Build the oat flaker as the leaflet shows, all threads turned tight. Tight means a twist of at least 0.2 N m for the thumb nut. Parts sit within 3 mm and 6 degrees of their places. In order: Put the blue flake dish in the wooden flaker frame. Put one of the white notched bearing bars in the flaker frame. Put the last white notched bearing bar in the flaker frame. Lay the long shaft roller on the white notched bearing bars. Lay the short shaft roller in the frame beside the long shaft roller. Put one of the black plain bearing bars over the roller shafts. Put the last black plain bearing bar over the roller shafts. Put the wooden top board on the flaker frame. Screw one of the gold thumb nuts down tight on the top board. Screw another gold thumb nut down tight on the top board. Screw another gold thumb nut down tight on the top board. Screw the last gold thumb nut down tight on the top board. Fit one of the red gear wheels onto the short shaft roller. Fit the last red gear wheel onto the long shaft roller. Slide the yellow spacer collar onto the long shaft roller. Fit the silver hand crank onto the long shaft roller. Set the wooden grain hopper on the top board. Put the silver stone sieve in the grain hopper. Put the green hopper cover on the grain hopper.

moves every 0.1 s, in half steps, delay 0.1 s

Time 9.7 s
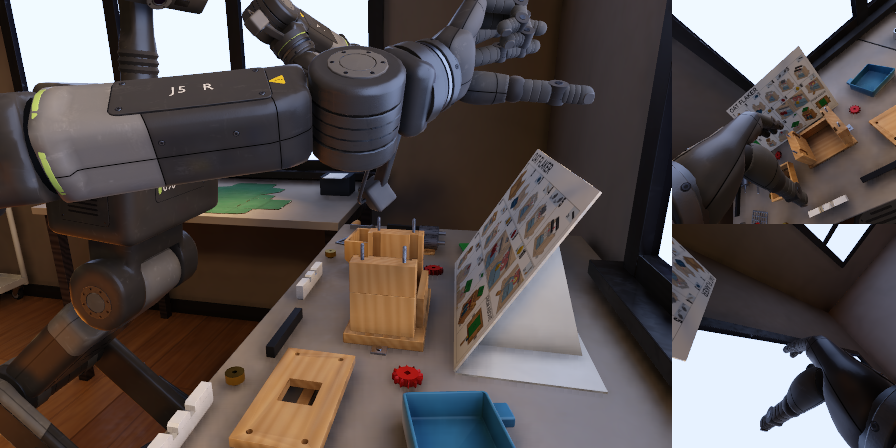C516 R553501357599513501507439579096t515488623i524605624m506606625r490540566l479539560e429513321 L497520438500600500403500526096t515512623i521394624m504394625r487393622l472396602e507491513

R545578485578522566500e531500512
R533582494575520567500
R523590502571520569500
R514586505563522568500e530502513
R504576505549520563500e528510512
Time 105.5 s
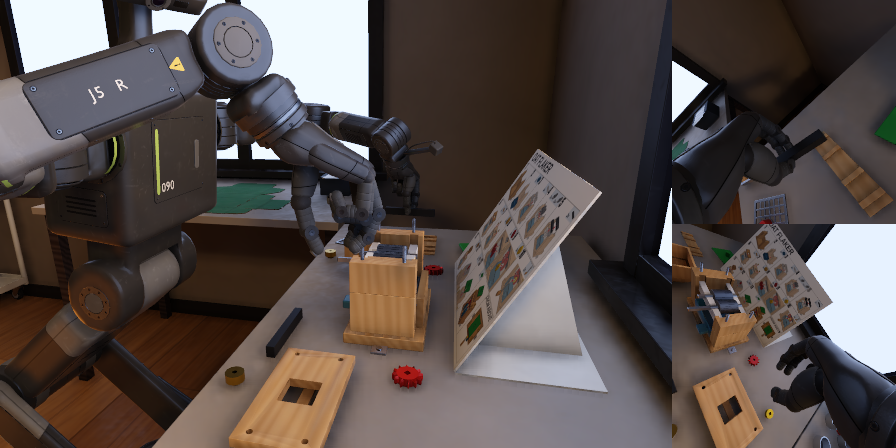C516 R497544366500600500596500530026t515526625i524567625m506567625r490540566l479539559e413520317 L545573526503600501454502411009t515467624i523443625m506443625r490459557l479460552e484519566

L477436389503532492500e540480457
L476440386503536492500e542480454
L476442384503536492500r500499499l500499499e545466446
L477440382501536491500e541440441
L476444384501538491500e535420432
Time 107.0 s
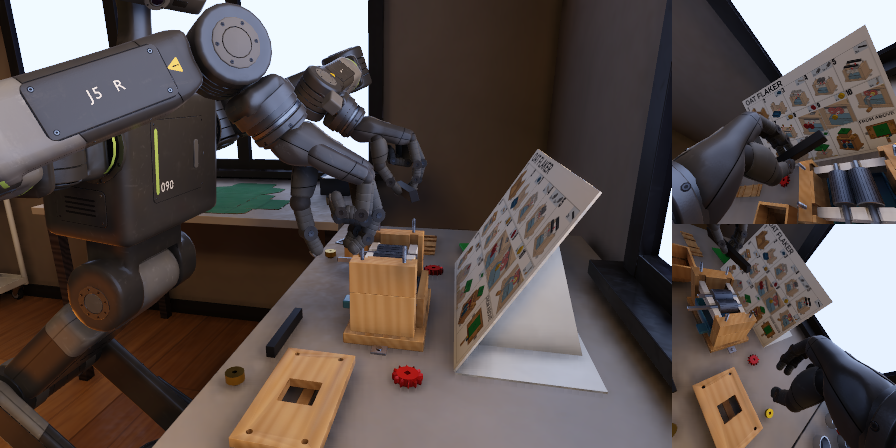C516 R497544366500600500596500530026t515526625i524567625m506567625r490540566l479539559e413519317 L528544433529595493405529504009t515467624i523443625m506443625r490458556l478458551e506492515

L493560432501538491500
L498568457502524494500
L503548482499512497500
L501528496
L501512503
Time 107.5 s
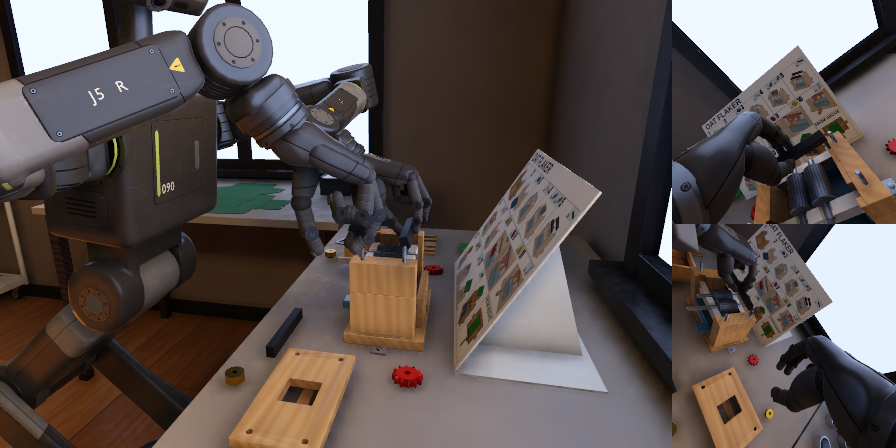C516 R497543366500600500595500530026t515526625i524567625m506567625r490540566l479539559e413520317 L528557422532594488409534523009t515467624i523443625m506443625r490458556l478458551e509501509

hold
hold
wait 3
L498498506
hold
hold
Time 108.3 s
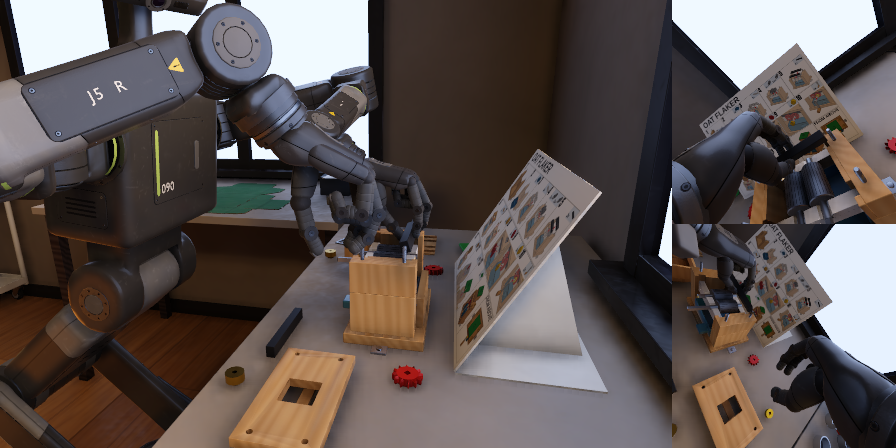C516 R497543366500600500596500530026t515526625i524567625m506567625r490540566l479539559e413520317 L528558422532594488409534523009t515467624i523443625m506443625r490458556l478458551e510502509

hold
L499498504499498494500
L499498504498498489500
L499502502
L499504502
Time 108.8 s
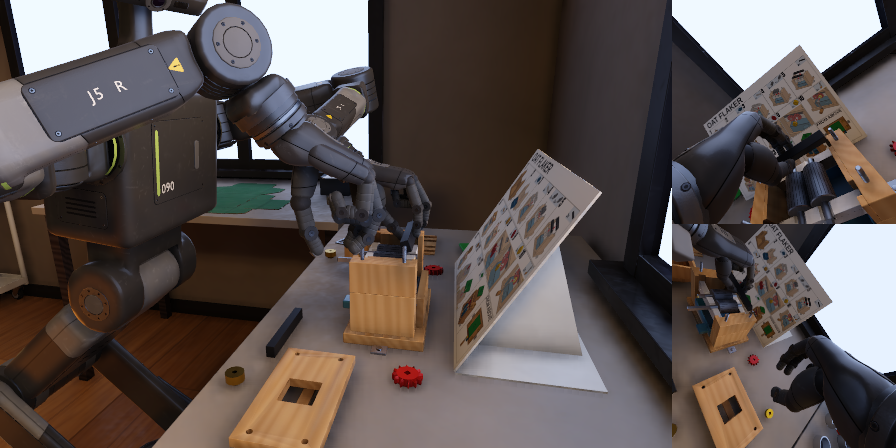C516 R497543366500600500596500530026t515526625i524567625m506567625r490540566l479539559e413520317 L528558423536592487410538522009t515467624i523443625m506443625r490458556l478458551e510502508

L501504503
L499502504
L498500506
L498500506501500498500
L498500503504500498500
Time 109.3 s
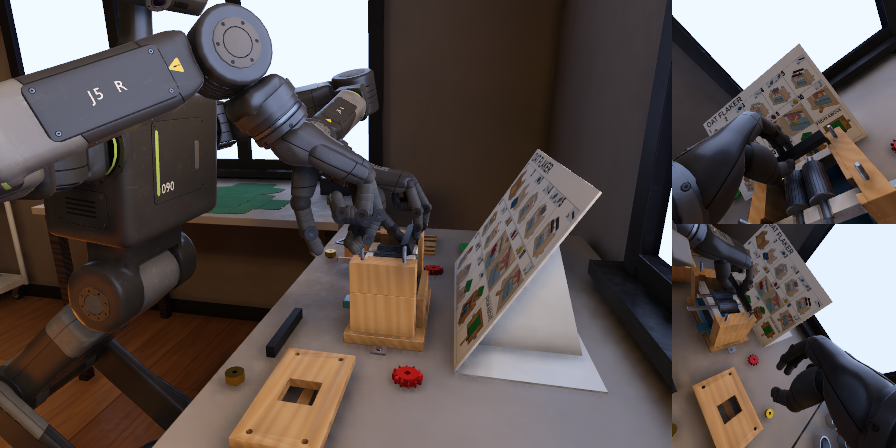C516 R497543366500600500596500530026t515526625i524567625m506567625r490540566l479539559e413520317 L528559423536592488410538522009t515467624i523443625m506443625r490458556l478458551e510503508

L497500501507500497500
L496500502506500502500e496488488
L496498502504500508500e496486495
L499498502506500519500
R498500503 L504500501510500531500
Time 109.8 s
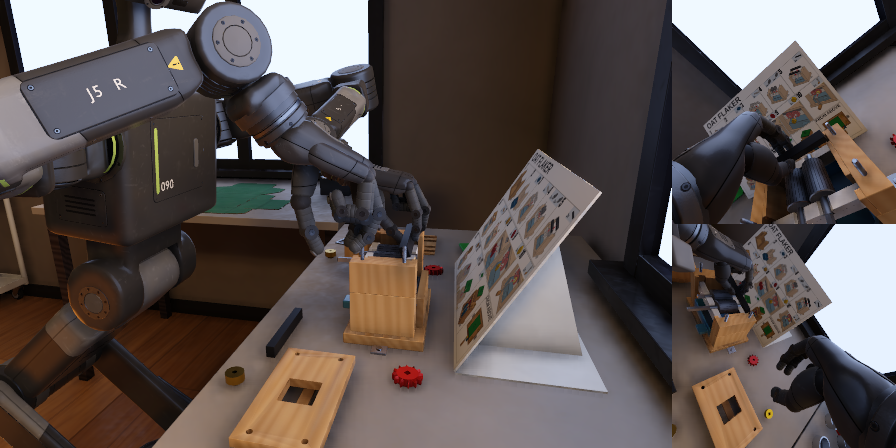C516 R497543366500600500595500530026t515526625i524567625m506567625r490540566l479539559e413519317 L527560423531595493408532524009t515467624i523443625m506443625r490458556l478458551e509501507

L510498500511500537500
L511500498508500535500
L506502499505500525500
L503504499503500517500
L502508501
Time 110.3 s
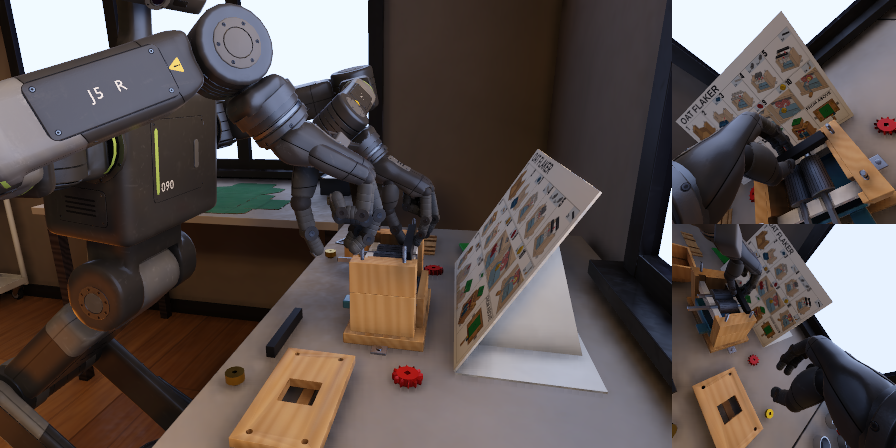C516 R497543366500600500596500530026t515526625i524567625m506567625r490540566l479539559e413519317 L529561423506600499403506525009t515467624i523443625m506444625r490458556l478458551e509501508

L502514501
L501514503
L501512503
hold
L501512503
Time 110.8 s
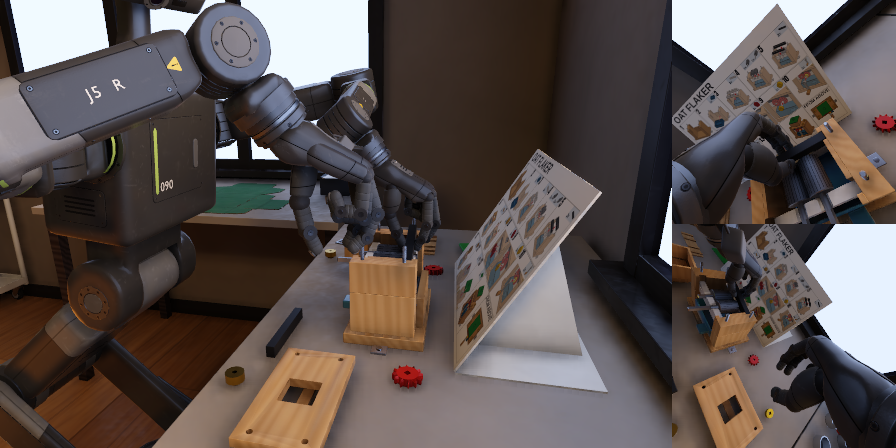C516 R497543366500600500596500530026t515526625i524567625m506567625r490540566l479539559e413519317 L529563422506600499403506526008t515468624i523444625m506444624r490458556l478458551e510503508

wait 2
L499504504498500503500i499508497m499506498r500499500
L501498506495500504500
L501494506492500504500
L501488506492498504500e498494513
hold
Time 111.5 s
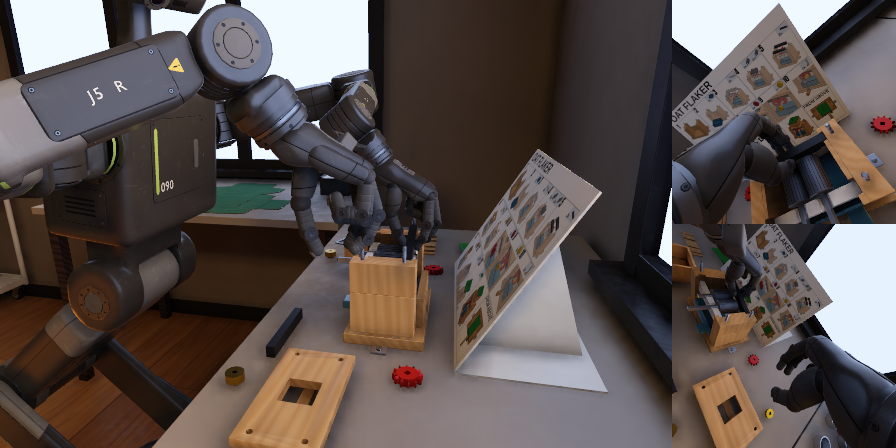C516 R497544366500600500596500530026t515526625i524567625m506567625r490540566l479539559e413519317 L529562423503600496403504525009t515468624i524444625m505444625r490457556l478458551e510503510

hold
hold
hold
L503498499501498513500
L506500499503498524500
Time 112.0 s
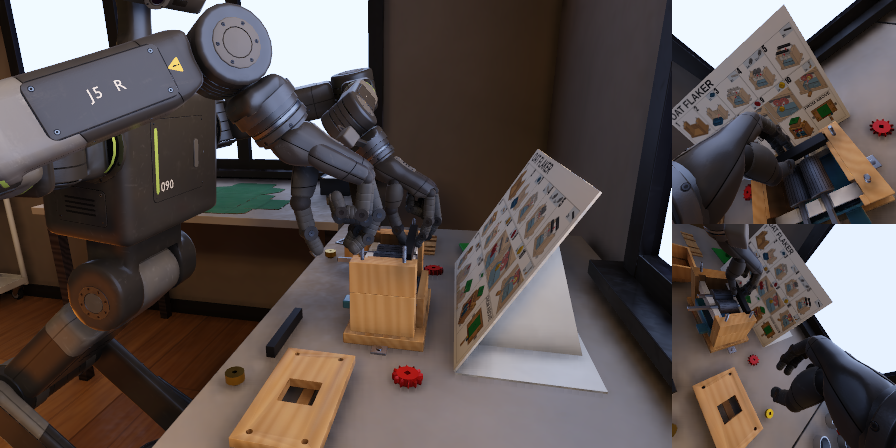C516 R497543366500600500596500530026t515526625i524567625m506567625r490540566l479539559e413519317 L529561423501600495403502525009t515467624i524444625m505443625r490457556l478458551e510502510

L504500498501498520500
L503500499499500512500
L502500501498502506500
L502498501497504501500
L498498503494502488500t503482494
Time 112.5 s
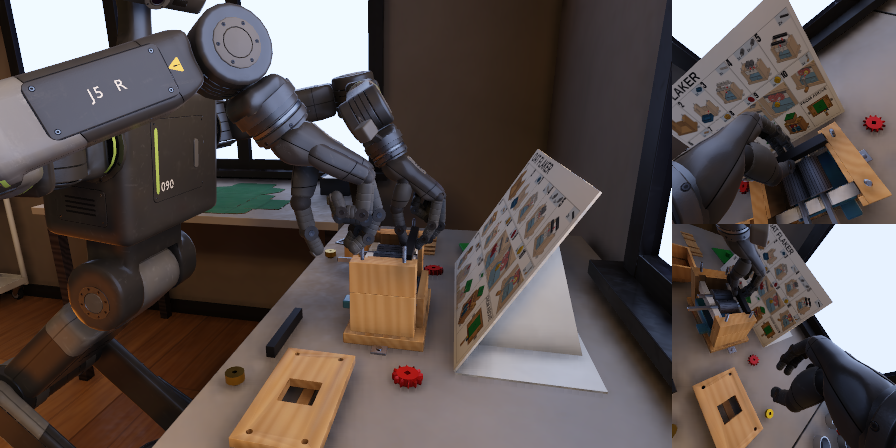C516 R497543366500600500595500530026t515526625i524567625m506567625r490540566l479539559e413519317 L530562422488599495404489524009t514468624i524444625m505444625r490457556l478458551e510504510

L495500504490500479500
L494502505490500479500
L495502507491500484500
L497500505494498491500
hold
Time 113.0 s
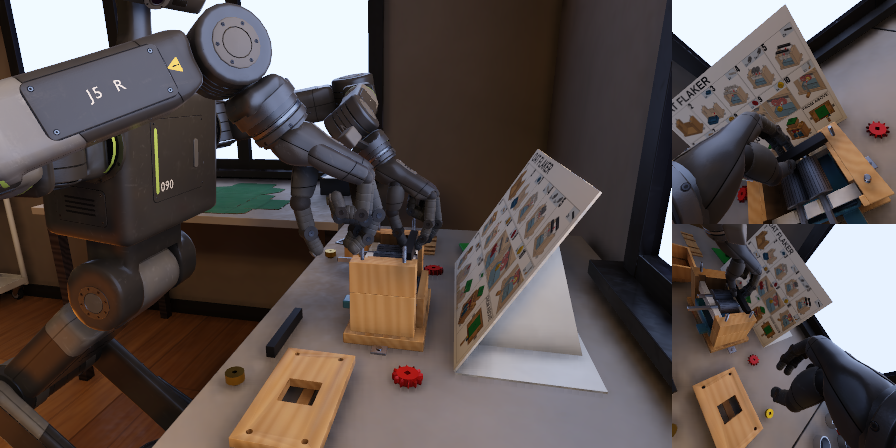C516 R497543366500600500596500530026t515526625i524567625m506567625r490540566l479539559e413519317 L529562422502599489403505525009t515468624i524444625m505444625r490457556l478458551e510505514

hold
L499504502
L499508502
L499510502503500499500e500496493
L499508502
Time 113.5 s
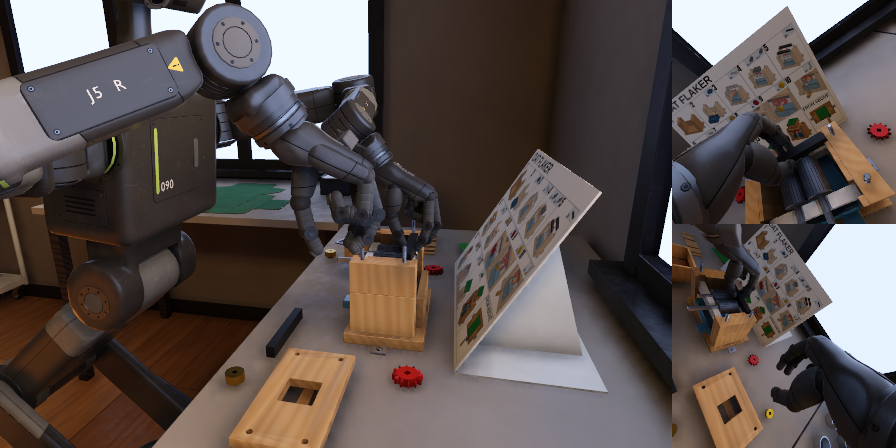C516 R497543366500600500596500530026t515526625i524567625m506567625r490540566l479539559e413519317 L529564422503599488403505524009t515468624i524444625m505444625r490457556l478458551e510505513

L499504502
L499504504
hold
hold
L499500504t501487496i499506498m500505498
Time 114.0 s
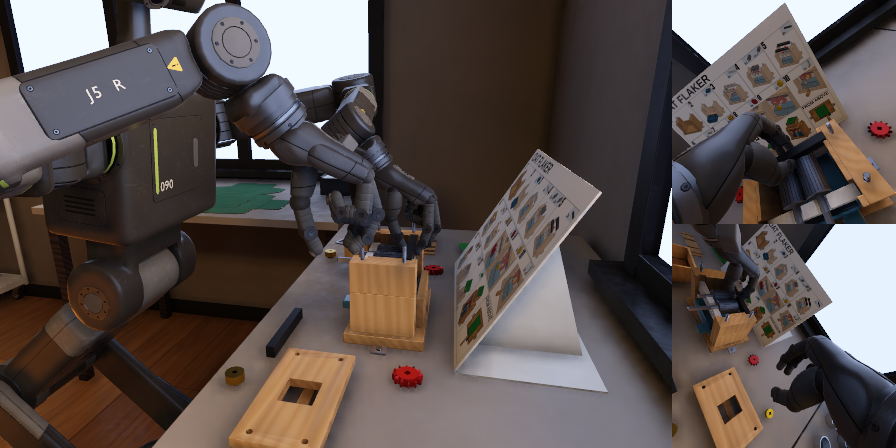C516 R497543366500600500596500530026t515526625i524567625m506567625r490540566l479539559e413519317 L529564422503599489403505525009t515468624i524444625m505443625r490457556l478458551e510505512

L499498504t500496499i500502499m500502499
Lt500501500i500499500m500499500
Lt500501500i500499500m500499500
Lt500502500i500498500m500498500
L499496502t499502500i500498500m500498500
L499482502t499506500i500493500m500493500r500501501l500501501
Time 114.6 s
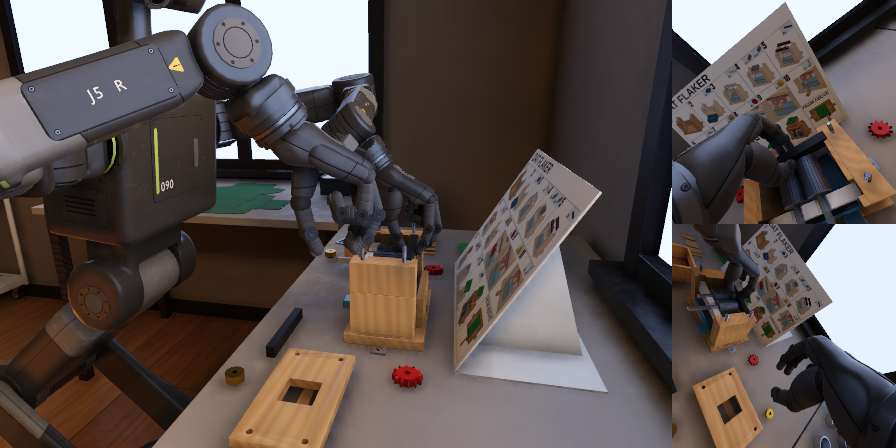C516 R497543366500600500596500530026t515526625i524567625m506567625r490540566l479539559e413519317 L529564423503599490403505524013t516470624i524442625m506441625r490457556l478458551e510505513

L499466502t499508500i500492500m500492500r500500503
L499456502t499505500r500501504l501502505
L498460503t499500500m501497500r500501503l501501504
L499474502t500498500r500503504l501502504
L499488502r500502504l501502503
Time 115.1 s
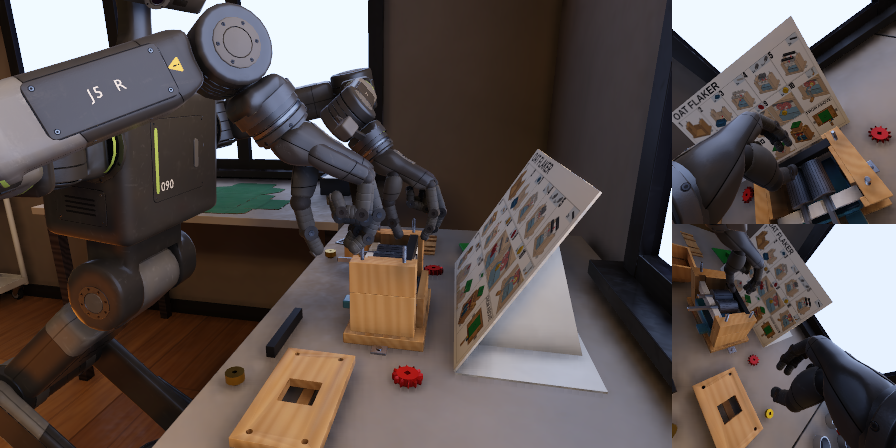C516 R497543366500600500595500530026t515526625i524567625m506567625r490540566l479539559e413519317 L529556423503599490403505525027t515476624i524433625m506433625r490458560l479460555e509501513

Lt500499500l500501503
Lr500500502l500500502
Lr500500502
R498498503500494500500t500499500i500501500m500501500 L499490509l500499501
R495498507499482497500 L500476517501502498500r500500502
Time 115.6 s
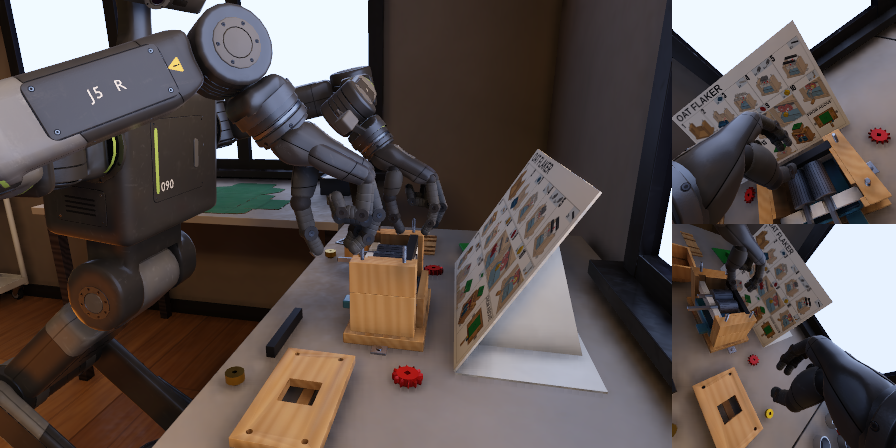C516 R497544366500600500595500531027t515526625i524567625m506568625r490540566l479539559e413519317 L529555423503599490403505525026t515474624i524433625m506433625r490460565l479461559e509501514

R493500510499462494500 L502456536503508499500
R489504516500440493500 L502440560503516499500e482472568
R486510524500424493500 L501436586503522499500e471474599
R484516530500416490500 L501446608504526501500e461488619
R479522537500412490500 L499464618506528502500e453506623
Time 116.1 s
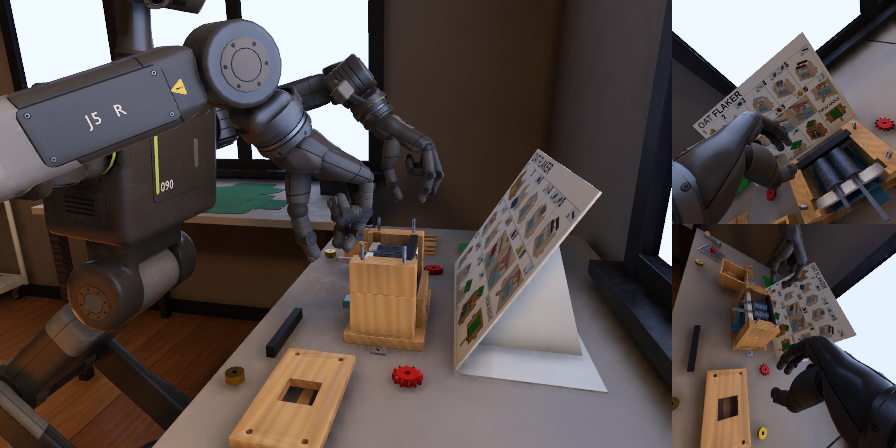C516 R495546371506600502565495575028t515525625i524568625m506568625r490540566l479539559e413522317 L530543440502600492408505539026t515474624i524433625m506433625r490460566l478461559e503496534

R477526540500410490500 L498476623506528502500e445518622
R473532547500410490500 L496488626507530500500e436532621
R472536551500410490500 L497492627506530499500e427538612
R471538556500410490500 L496500621506530499500e422538602
R471542560500410490500 L498506615506530502500
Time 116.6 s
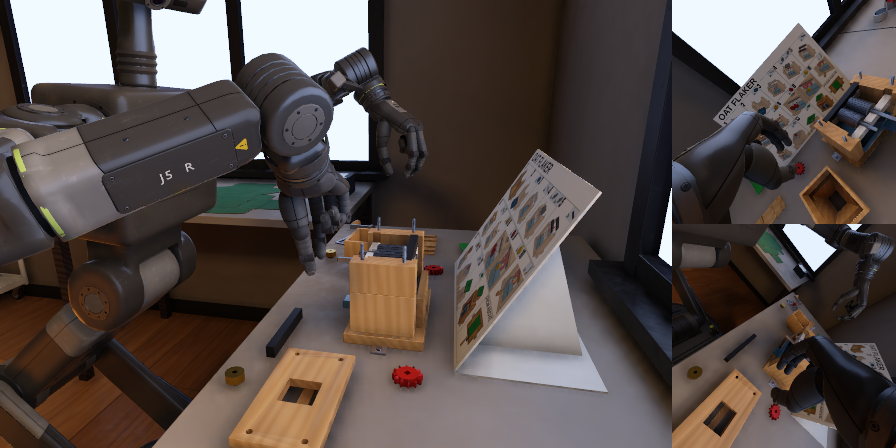C516 R488555383511599509491492599028t515525625i524568625m506568625r490540566l479539559e424528320 L529539472501600497421503561026t515474624i524433625m506433625r490460566l478461559e485503563

R470546562500410490500 L500514595506528502500
R470550562498412492500 L502516564504522501500
R472552561500412490500 L501512534503514499500
R474558562500412490500e576532548 L498504513503506499500
R472562561500418493500e570530551
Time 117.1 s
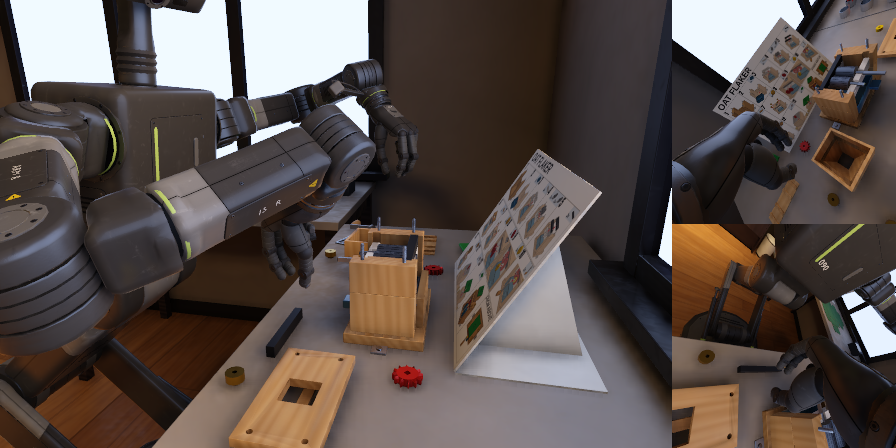C516 R481568400509598517421497562028t515525625i524568625m506568625r490540566l479539559e443537330 L530543487500600500432500573026t515474624i524433625m506433625r490460566l478461559e475509573

R475566558500430493500
R477558547502448494500 L498496499
R482546534499470497500
R489528519499488497500
hold
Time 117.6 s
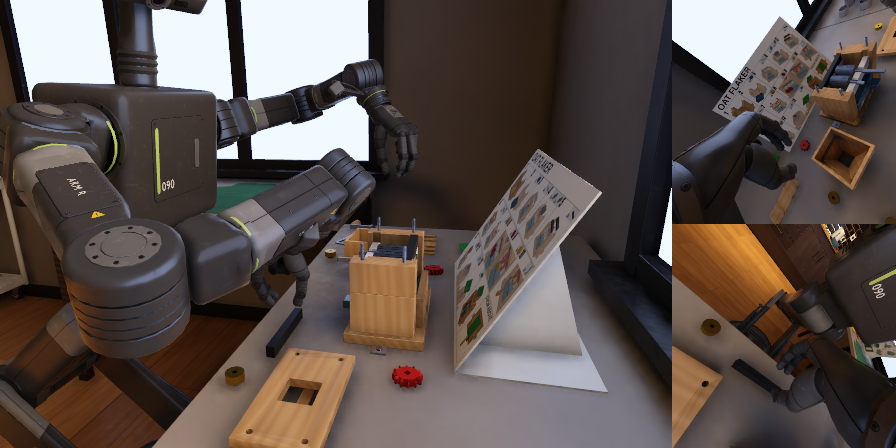C516 R476582411505598520403500526028t515525625i524568625m506568625r490540566l479539559e452544340 L530543487500600500432500573026t515474624i524433625m506433625r490460566l478461559e476509572

R498502499500500500500
hold
hold
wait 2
R497498498 L495496497
R498498496 L496496495
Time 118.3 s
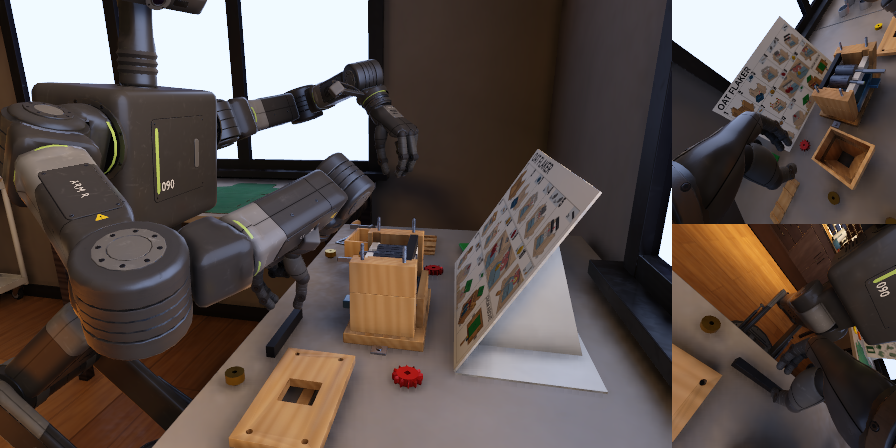C516 R476582411505598520403500526028t515525625i524568625m506568625r490540566l479539559e452545340 L529543487500600500432500573026t515474624i524433625m506433625r490460566l478461559e476509572

R498498496
hold
L497498498
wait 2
R497508501
R497518501
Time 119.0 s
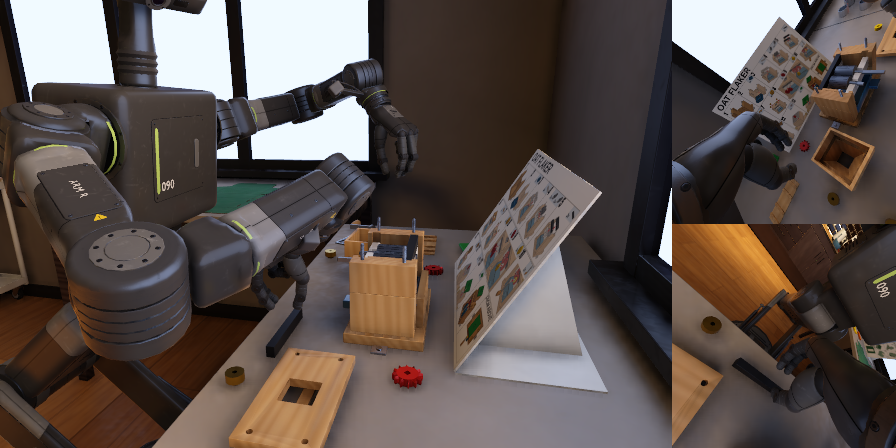C516 R476583410505598520403500526028t515525625i524568625m506568625r490540566l479539559e452545340 L529543487500600500432500573026t515474624i524433625m506433625r490460566l478461559e476509572

R497528501
R498532499501500498500
R498532499
R497530498
R498524499
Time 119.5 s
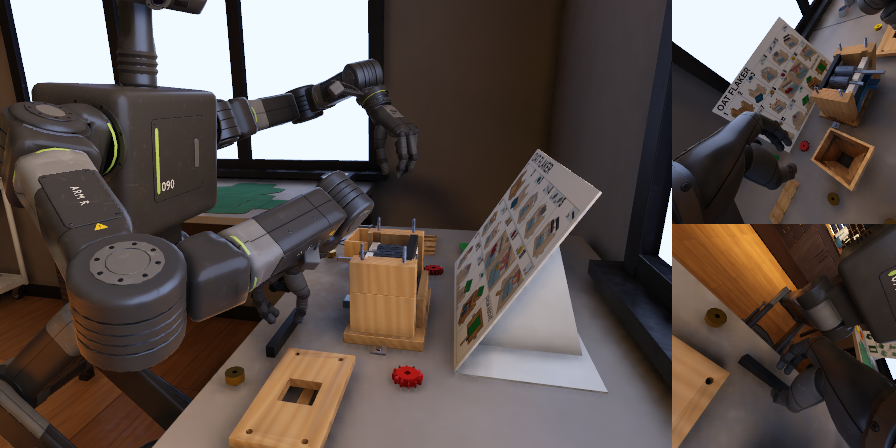C516 R476590411506598520403500526028t515525625i524568625m506568625r490540566l479539559e450549340 L529543487500600500432500573026t515474624i524433625m506433625r490460566l478461559e476509572

R498516499
R498508499
hold
hold
hold
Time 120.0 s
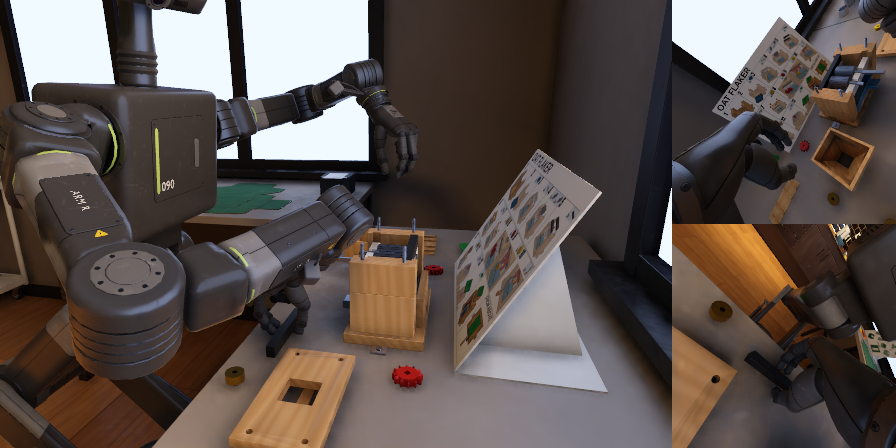C516 R476594410506598520403501526028t515525625i524568625m506568625r490540566l479539559e450550340 L529543487500600500432500573026t515474624i524433625m506433625r490460566l478461559e476509572

Rt500506500i500496500m500495500
hold
Rt500506500i500496500m500495500
Rt500506500i500495500m500494500
Rt500505500m500495500
Rt500505500i500495500m500494500
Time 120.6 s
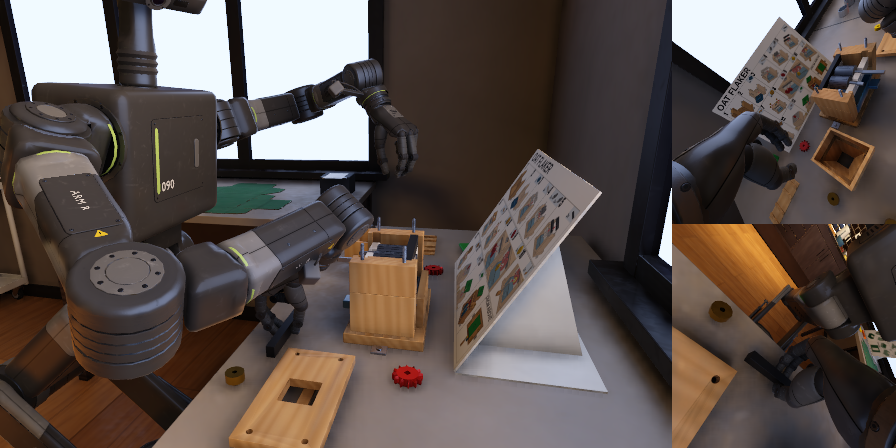C516 R476594410506598520403501526013t515534625i524561625m506561626r490540566l479539559e450550340 L529543487500600500432500573026t515474624i524433625m506433625r490460566l478461559e476509572

Rt500501499i500495500m500499499
Rt500504499i500499500m500498499
Rt501511496i499497498m500495497r500500499l500500499
Rt502518494i499495497m500492497r500500497l500500497
R497494501t502519493i499492497m499491496
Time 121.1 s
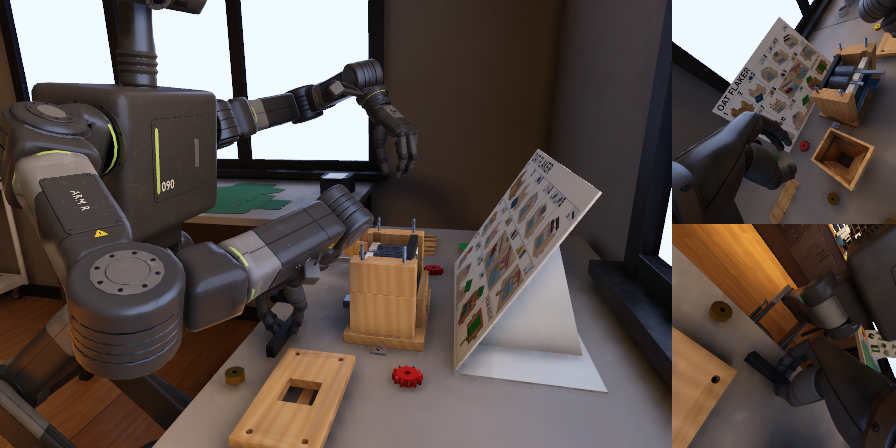C516 R476594410506598520403501526010t515535624i524560625m507559625r490540565l479539558e450550340 L529543487500600500432500573026t515474624i524433625m506433625r490460566l478461559e476509572

R497486501m499491496r500500497
R499470502t501517494r500500497l501501498
R502446508l501501498e514474500
R506422519499500497500i498492497r500500497l501501498e527462507
R514404532497500493500r500500497l500500498e542454517
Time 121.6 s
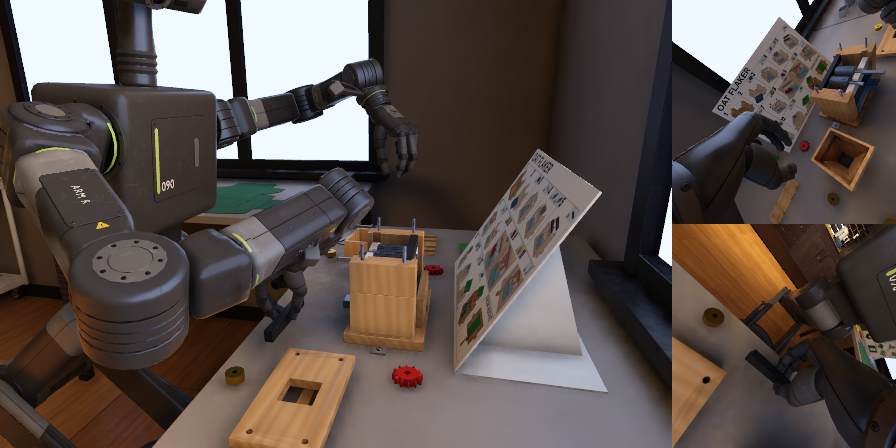C516 R477583412507598520403501526009t515536624i524560625m506559625r490540561l479540555e453545341 L529543487500600500432500573026t515474624i524433625m506433625r490460566l478461559e476509572

R523396540495500489500e553450529
R535394544493500485500r500501498l500500498e559440541
R550400544494500481500e556412541
R566408541492500477500e553406546
R582430532491500474500r499501499l500501499e545424551
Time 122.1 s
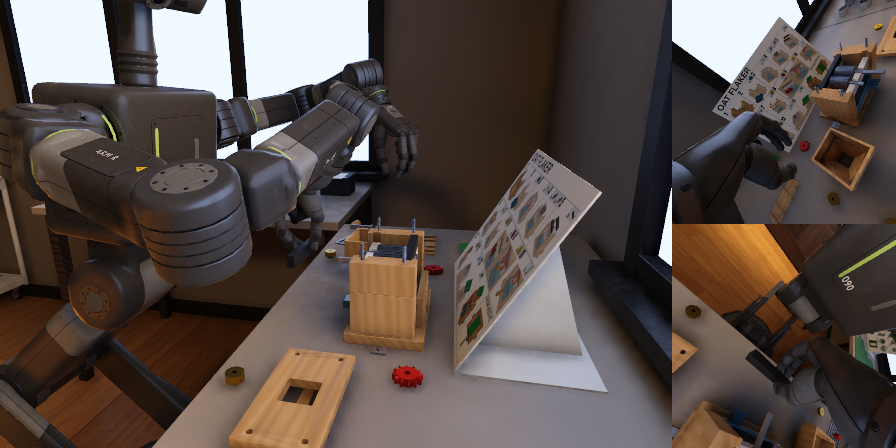C516 R489558423520597514405516525009t515536624i523560625m506559625r491541558l479541552e467526351 L529543487500600500432500573026t515474624i524433625m506433625r490460566l478461559e476509572

R595456524491500474500e538438551
R590486511492500477500e524446539
R575510501493500483500r500501499e515470527
R549524495496498488500
R523526494
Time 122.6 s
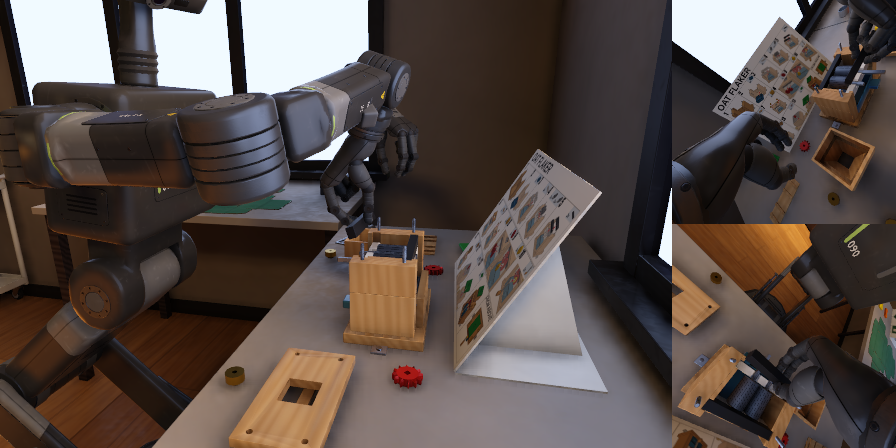C516 R510555427536593508409534523009t515536624i523560625m506559625r490542556l478541551e473516360 L529543487500600500432500573026t515474624i524433625m506433625r490460566l478461559e476509572

R507516497
hold
hold
hold
R497502498502496504500
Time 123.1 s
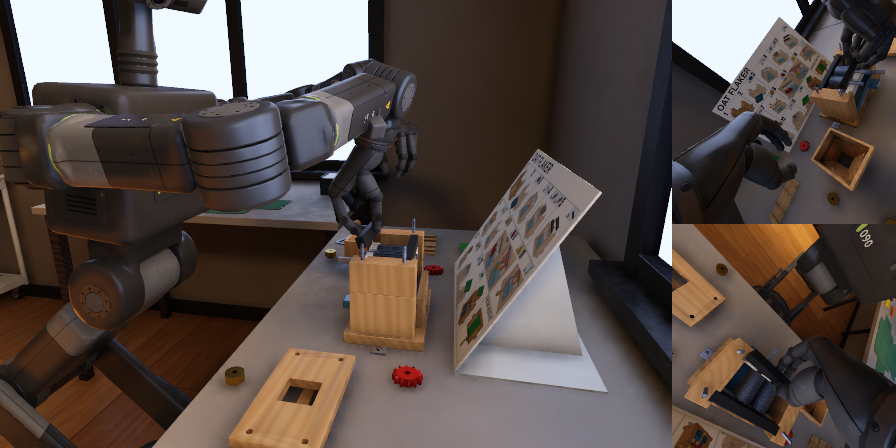C516 R511557426537593508409535523009t515536624i523560625m506559625r490542556l478541551e473518360 L529543487500600500432500573026t515474624i524433625m506433625r490460566l478461559e476509572

R499506497502492508500
R499508497
R498508499501496503500
R497506501
hold
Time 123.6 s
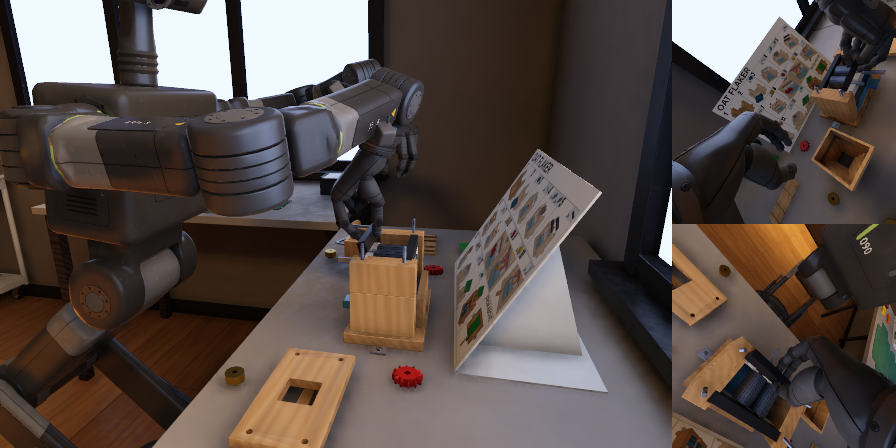C516 R511560427533594511407530519009t515536624i523560625m506559625r490542556l478541551e474519361 L529543487500600500432500573026t515474624i524433625m506433625r490460566l478461559e476509572

R497500501
R499500502501500498500
R497500501504500498500
R497500498508500498500
R495500497508500503500
